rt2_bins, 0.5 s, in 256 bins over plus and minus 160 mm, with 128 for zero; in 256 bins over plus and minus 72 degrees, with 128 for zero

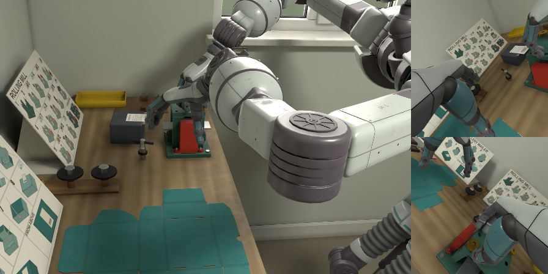R 659 -163 174, 3 3 -100, 83 56 4, 49, tips 16 21 153, 34 90 154, 9 90 154. L 678 80 200, 13 -4 -99, -96 25 -13, 119, tips 21 13 152, 34 -129 154, 9 -130 155. Base. Camera 503 1160 758, 8 -88 -47, -99 -11 5

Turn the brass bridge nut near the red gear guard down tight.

0 114 125 127 128 128 128 159 130 131 128 128 128 128 128 128 128 128 128 128 128 128 128 0 128 128 128 128 128 128 128 128 128 128 128 128
